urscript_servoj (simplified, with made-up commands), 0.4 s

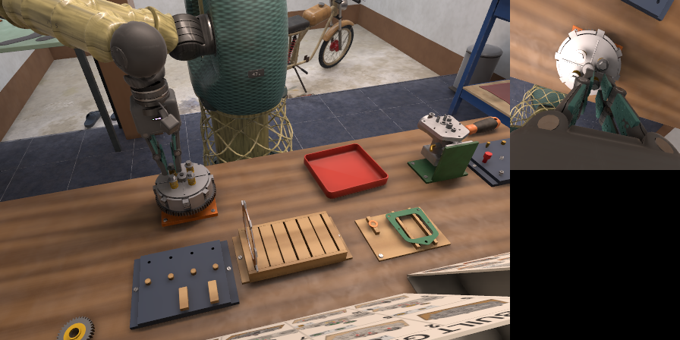R joints 137 53 49 104 -65 -84 -141, 707 -343 113, 0 0 -100, 0 -100 0, 15. Torso joints 456. Base. Camera 1266 -307 529, -73 19 -65, 29 96 -4
servoj([2.3923, 0.9246, 0.8537, 1.8111, -1.1274, -1.4615, -2.4575])
rq_move(221)
set_torso([0.456])
set_base([0.000, 0.000, 0.0000])

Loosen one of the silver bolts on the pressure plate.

servoj([2.4269, 0.9084, 0.8170, 1.8050, -1.0994, -1.4505, -2.1150])
set_base([0.000, 0.000, -0.0001])
